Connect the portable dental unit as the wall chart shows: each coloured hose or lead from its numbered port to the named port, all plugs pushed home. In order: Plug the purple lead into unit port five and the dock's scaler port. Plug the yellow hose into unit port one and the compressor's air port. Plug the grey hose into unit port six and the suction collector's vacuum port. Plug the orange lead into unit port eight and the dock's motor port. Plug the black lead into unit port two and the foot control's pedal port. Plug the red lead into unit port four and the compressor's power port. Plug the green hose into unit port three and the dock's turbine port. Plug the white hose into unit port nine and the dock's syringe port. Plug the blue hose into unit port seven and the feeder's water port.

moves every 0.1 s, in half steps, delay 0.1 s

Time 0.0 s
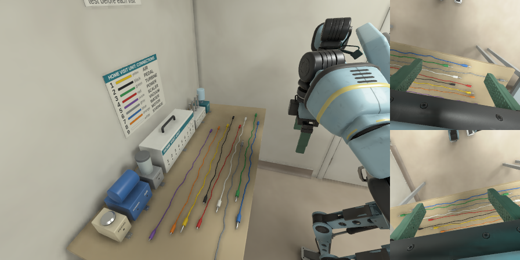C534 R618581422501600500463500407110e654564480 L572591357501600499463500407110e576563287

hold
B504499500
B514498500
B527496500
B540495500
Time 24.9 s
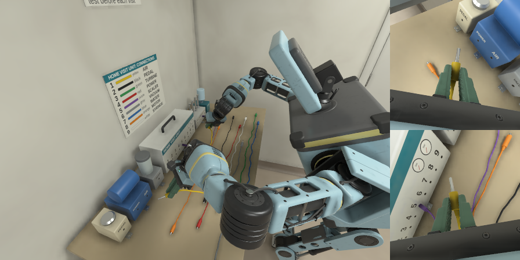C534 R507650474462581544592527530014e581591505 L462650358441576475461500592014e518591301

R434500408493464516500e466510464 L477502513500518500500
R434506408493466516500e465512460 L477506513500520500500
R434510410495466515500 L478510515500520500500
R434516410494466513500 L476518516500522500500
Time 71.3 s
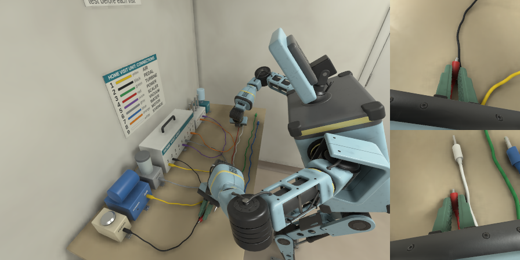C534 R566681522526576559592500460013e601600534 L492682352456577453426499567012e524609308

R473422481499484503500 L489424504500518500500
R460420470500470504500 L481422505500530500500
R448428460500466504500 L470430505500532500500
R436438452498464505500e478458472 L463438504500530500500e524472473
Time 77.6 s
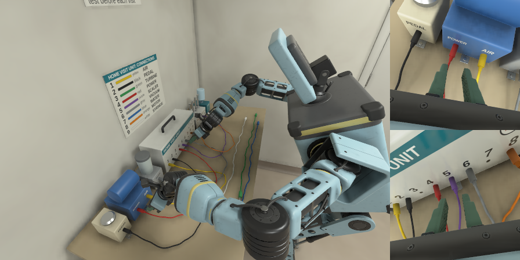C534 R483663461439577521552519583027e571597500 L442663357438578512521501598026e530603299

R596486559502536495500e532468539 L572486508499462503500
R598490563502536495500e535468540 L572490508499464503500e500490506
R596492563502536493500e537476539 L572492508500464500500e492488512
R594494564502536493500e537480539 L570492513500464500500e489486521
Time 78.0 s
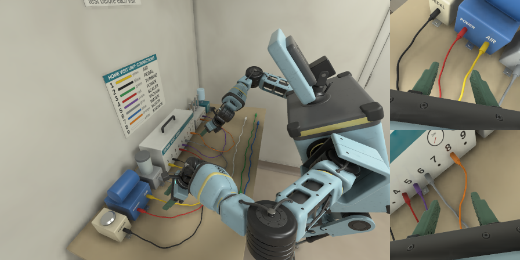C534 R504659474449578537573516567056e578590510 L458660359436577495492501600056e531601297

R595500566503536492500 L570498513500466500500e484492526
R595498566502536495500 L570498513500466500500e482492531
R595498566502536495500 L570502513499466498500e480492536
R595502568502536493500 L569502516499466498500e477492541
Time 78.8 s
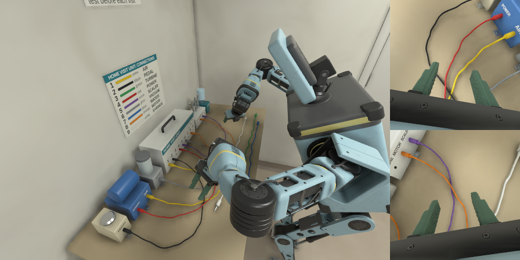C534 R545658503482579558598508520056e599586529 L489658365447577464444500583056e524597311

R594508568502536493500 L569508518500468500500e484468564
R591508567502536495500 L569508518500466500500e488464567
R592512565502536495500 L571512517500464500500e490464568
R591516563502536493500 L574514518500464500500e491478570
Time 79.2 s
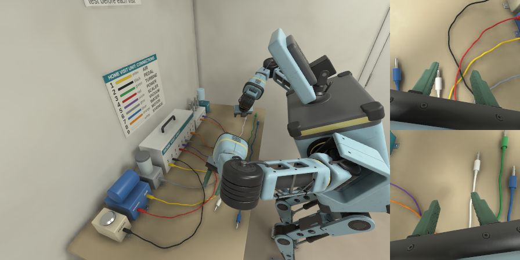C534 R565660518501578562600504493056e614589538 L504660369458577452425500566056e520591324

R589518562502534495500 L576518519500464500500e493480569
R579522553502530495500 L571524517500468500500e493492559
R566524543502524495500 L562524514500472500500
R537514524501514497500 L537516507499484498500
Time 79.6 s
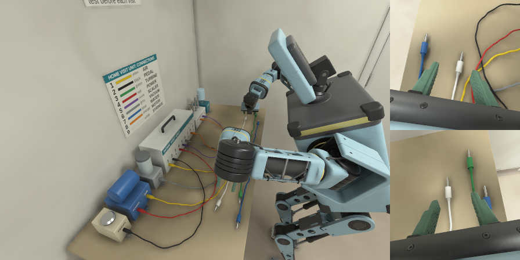C534 R585664532519577560595501469056e631595544 L521664373471576442410499544056e519587338

R511504506502504499500
L502502499
hold
hold
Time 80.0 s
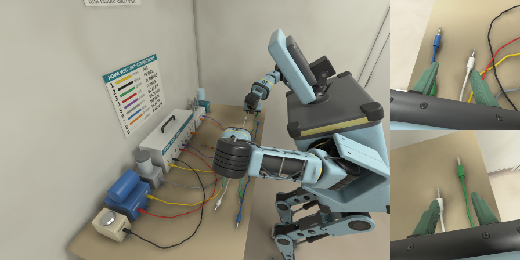C534 R589666535524577560593500463056e635597545 L525666373476576440407500537056e518589342

hold
L498500501
L498498501
hold
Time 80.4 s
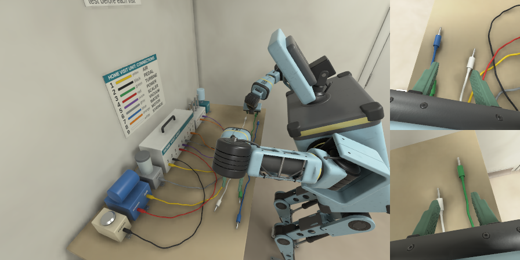C534 R589666535524577560593500463056e635597545 L525666374476576440407500538056e518589342

L501500502
hold
L500500500
B499498500
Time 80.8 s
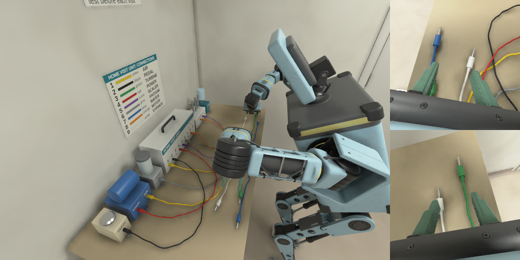C534 R589666535524577560593500463056e635597545 L525666374476576440407500537056e518589342

B497491500
B493483500
B491477500
B490474499
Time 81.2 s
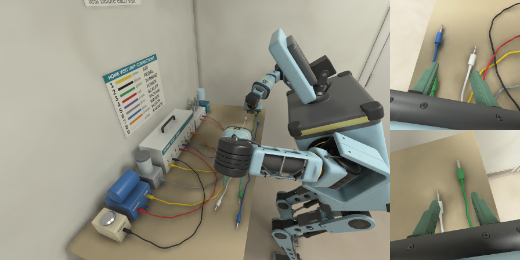C534 R592665537524576560593500463056e638597548 L528666376476577440407500537056e521589345

B491476499
B493482500
B496490500
hold
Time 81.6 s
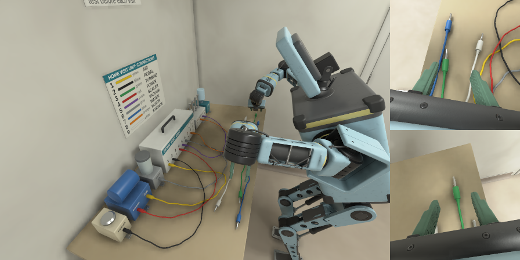C534 R600666546524577560593500463056e645597556 L536666385476576440407500538056e528589353

hold
hold
hold
hold
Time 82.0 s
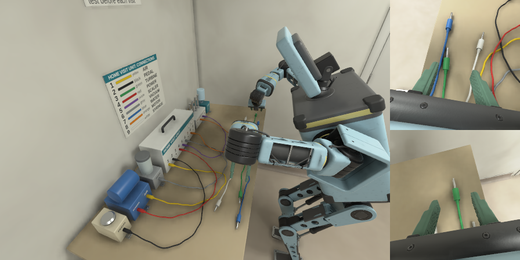C534 R600665546524577560593500463056e646597557 L536666385476576440407500538056e528589354

R504514511500500500468 L510526494500488500464
R505528519 L516554487501476502500
R507534523500502500500 L511556489501482502500
R510532524e520532507 L502546495
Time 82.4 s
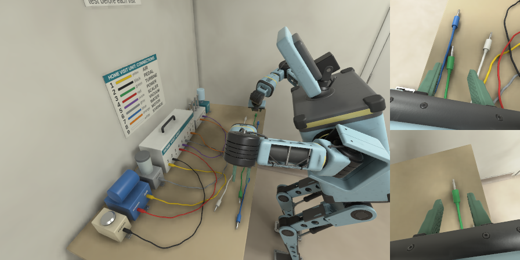C534 R601669548524577560593500463036e647599557 L538672384481576438404500529039e527593354

R510536520 L502538499
R507540517 L502530499
R504536509e503524501 L500522500
R501530504e503526501 L498514501502500499509
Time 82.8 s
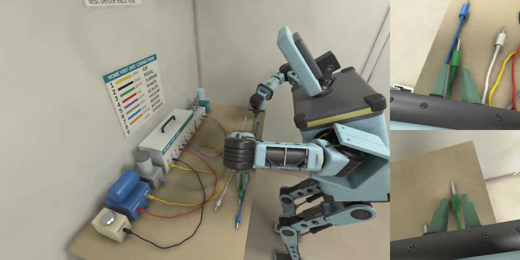C534 R603676552524577559593500462024e650604558 L539680383483576438404500526020e526598356

R501520502e498514501
R498512501 L499508498
L501508487
R500502500 L499508475
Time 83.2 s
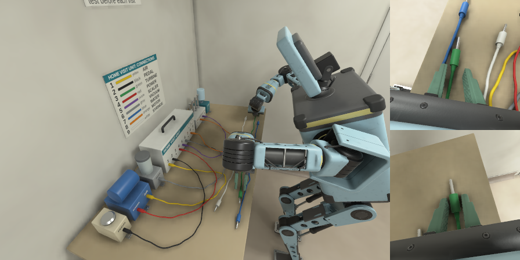C534 R603682553524577560593500462024e649608558 L538681384483576438404500527028e526599356

L498508468500500500500
L496508467
L496510478
R500504500500500500476 L497512488500500500471
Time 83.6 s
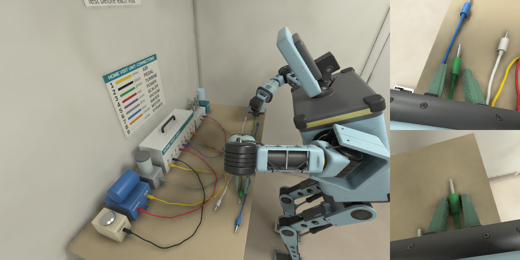C534 R603682553524577560593500462024e649608558 L538681379483577438404500526029e526599351

hold
hold
hold
hold
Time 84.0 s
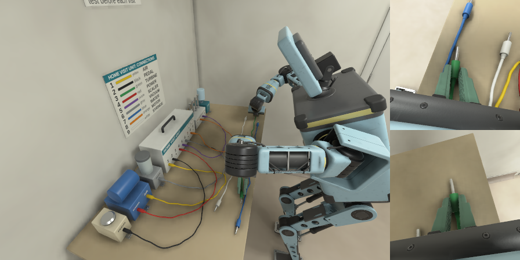C534 R603682553524577560593500462014e649608558 L539681378484576438403502526015e526599350

L490510497501502504500
hold
hold
hold
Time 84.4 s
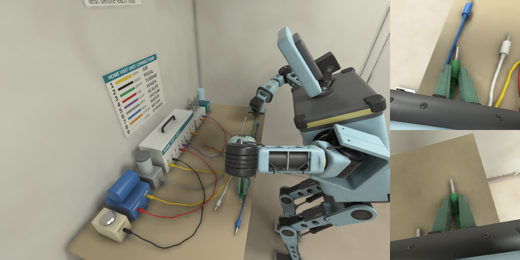C534 R603682553524576560593500462014e649608558 L538681378484576437404502526015e526599350

R490472497 L490480502e503478497
R484440493500496500500e502486499 L486448508501506504500e510456492
R474426489500484500500e508476499 L482428516501518502500
R467428487500474500500e501476497 L479426523500530500500
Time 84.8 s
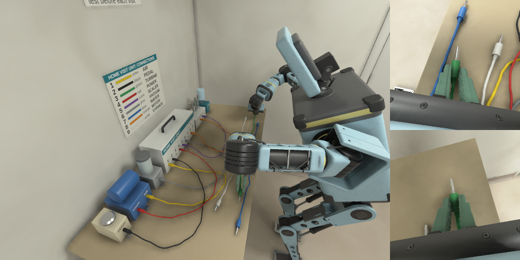C534 R601675553523577560593500464014e650606558 L536676379482577439404500529014e527594350

R451432485500468500500e487466494 L468430534500538500500
R440444483499466498500e476468494 L462444539497538499500
R428448481500466500500 L453448544497538499500
R422454477500466500500 L448454548500538500500
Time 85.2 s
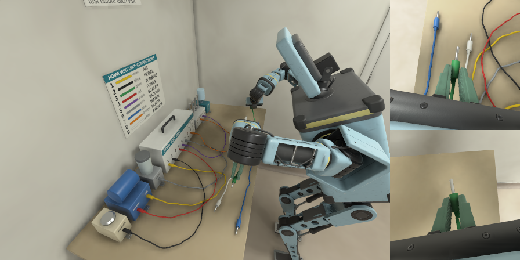C534 R591661549509577563599500486014e648600557 L530661385466577445415500553014e530584350

R419466476500464500500 L446464549500536500500
R415470476501464502500 L443470551500536500500
R412476473501462502500 L441476553500538500500
R407480472500462500500e452478482 L440480556500540500500
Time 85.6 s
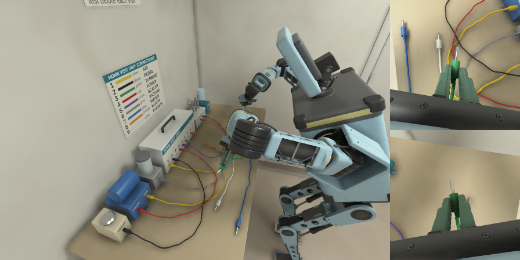C534 R573652544492577564599500513014e638594555 L518652396453577457433500574014e532580351

R407488472500464500500e451478481 L439486557500538500500
R407492472500464500500 L439492558500538500500
R407496472500462500500 L439498558500538500500
R407502472501462502500 L441502558502538499500e497506503
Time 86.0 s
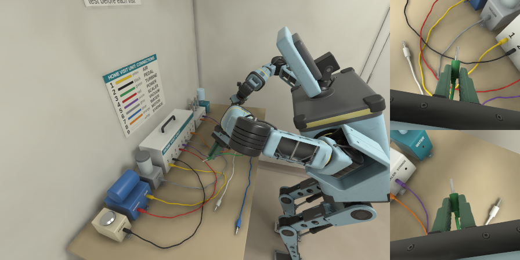C534 R555649538477577560593500537014e627590551 L506649407443577470454501589014e532580353

R408508470499462503500 L441506558502540499500e496510506
R410512469498462501500 L443512557500538500500e493516509
R411518471500462500500 L443520557500538500500e491522510
R413530470501462502500 L445528556502538499500e490526508
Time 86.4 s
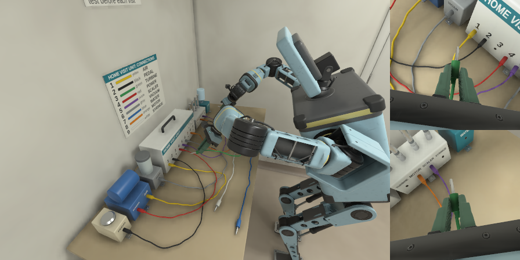C534 R532650531459577549576500564014e617590546 L491650422436577490486501599014e530582355

R418540472501464502500 L450540552502538499500
R425548474500464500500 L455546548500538500500
R437560476500464500500 L461558543500540500500
R448568482498466501500 L469566536502538499500
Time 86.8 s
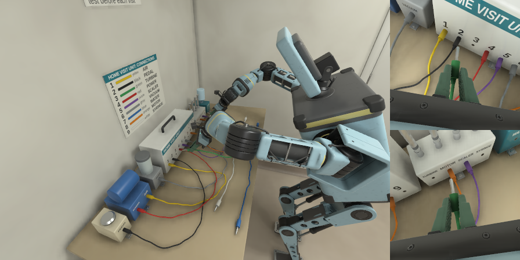C534 R514658524447577536556499583014e608595542 L480657433436576509514501599014e528589358

R462568491498474501500e479532491 L477568524502528499500
R475562497500482500500e484532493 L483560517502518499500
R489538500e492520497 L493536509502510499500
L499514503
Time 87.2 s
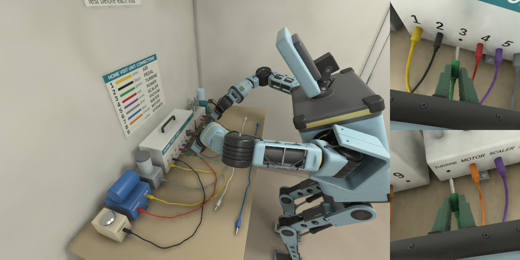C534 R505672521441577524538500593014e603603540 L474671439440576523536500593014e526598359

hold
hold
hold
hold
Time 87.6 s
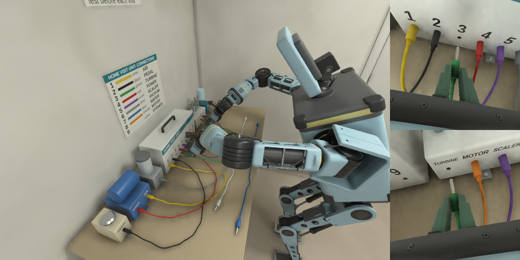C534 R504673521440577524537500593014e603604540 L474672440440576524537500593014e526599359

R491500504 L492500501500506500500
R481498507499502498500 L482500503500510500500
R481500507 L481500505
R483500507 L485500506
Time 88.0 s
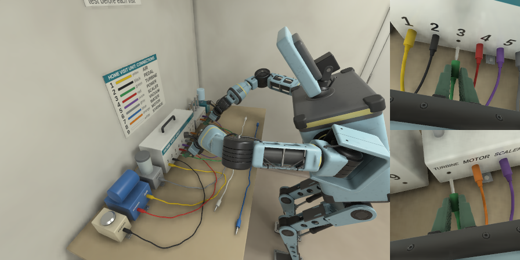C534 R502673522441577524538500593014e601604539 L471672440441576527541500591014e526600359

R483500507 L486500508
R481500507 L484500508
R480500508 L480500508
R477500511 L476500510500502500500
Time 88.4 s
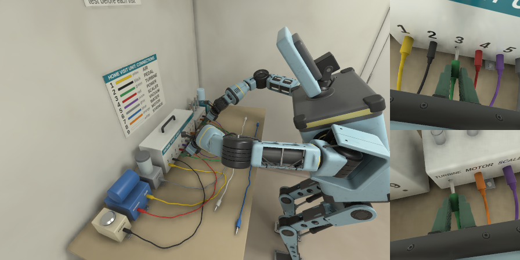C534 R498673523441577524538500593014e599605537 L468672442441577526541500591015e526601361

R475500514 L475500512
R474500515 L473500513e500504522
R470502516 L468498517
R469500519 L468498517
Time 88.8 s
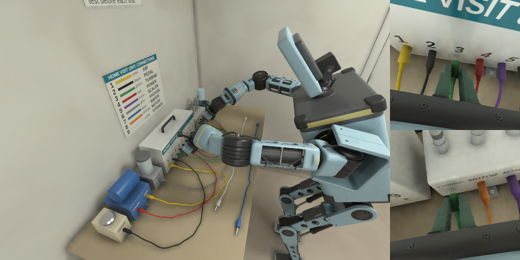C534 R494673525442578524538500593014e596606534 L464673443442577526541500591014e526602364

R472500517 L470498516
hold
R487500511
hold
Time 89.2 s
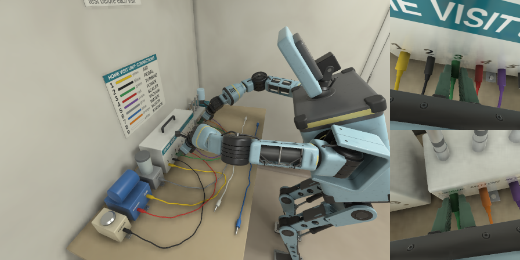C534 R492673526442578523537500593014e595607533 L461673444442578526541500591014e526603367

R487500511
R494500507501500502500 L493498505501500502500
R501500504500500500514 L499498503500500500514
L501498502
R502500499
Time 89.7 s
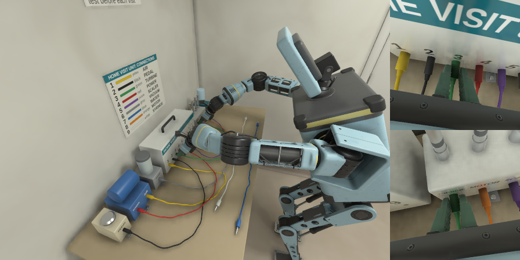C534 R492673526442578523537500593017e595607533 L461673444442578525541500591015e526602366

hold
R504494499 L503496497
R517478495500502500500 L515478490
R536460492500504500500 L528460478500496500500
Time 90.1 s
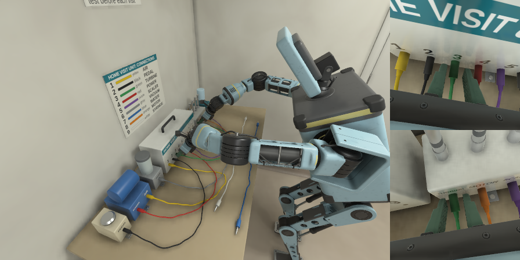C534 R492673526442578523538500593028e595607534 L461672444442578526541500591028e526602366

R548458496500516500500e526460518 L536458466500482500500
R553466498500530500500 L538468461500470500500
R555476502500534500500 L535476458501466502500
R558482505500534500528 L535484454498464501527
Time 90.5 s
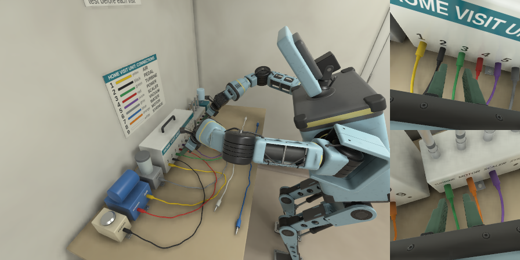C534 R502665525445578530549500587028e601599537 L469664438440577519530500596028e527595360

R558484505500536500500 L537486451498464501500e507474491
R561488506500536500500 L538488449500464500500
R563492507502536499500e513484506 L537492447500464500500
R561492508502536499500e510482503 L535492447500464500500
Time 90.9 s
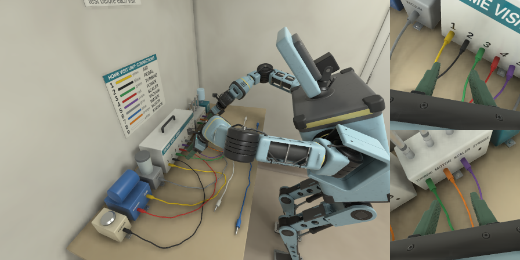C534 R513662526454578542567500574054e604596540 L476661428436577504507500600051e528590356

R561496508500536500500e510488504 L535496447500464500500
R564498509500534500500e514492507 L537500447498464501500
R565498511501534497500 L536500445498464501500
R562500510501534497500 L534500446500464500500
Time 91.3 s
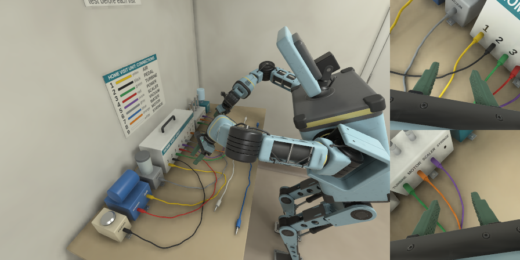C534 R529660528467577554586501551056e607593541 L485660415438577485476500597055e529587354

R560500511500534500500 L534500446500464500500
R562502510500536500500 L534502444498464501500
R562502510500534500500 L534504446500464500500e502498488
R563506512500534500500 L534506446500464500500e503494486
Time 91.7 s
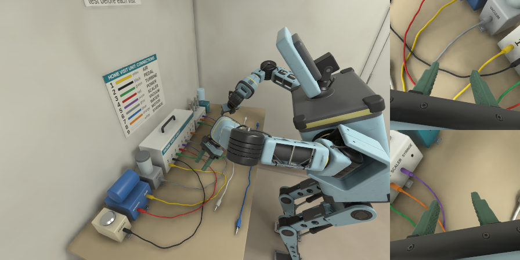C534 R543660530483577561596500527056e610593543 L493660403444577469451500587055e529587350

R563508512502534499500 L534506446500464500500
R562510510501534497500 L534510446500464500500
R559510509499534498500e514502509 L534512446500464500500
R559512509500534500500 L535514447498466501500
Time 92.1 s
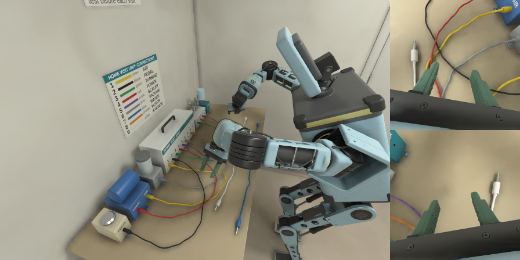C534 R555661533497577564600500504056e613595545 L500661393453577456431499573055e529587346

R559514509500534500500 L535516447498466501500
R561518508500534500500 L534518450499466498500
R558522505500532500500 L533520453500468500500
R553524505502526499500 L533524459500472500500
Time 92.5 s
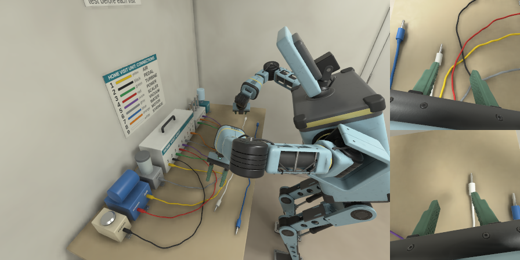C534 R570665535516577562597500475056e618597548 L508665379468577444413500549055e530590341

R531514503502516499500 L520516475500484500500
R509504501
R500500500
hold
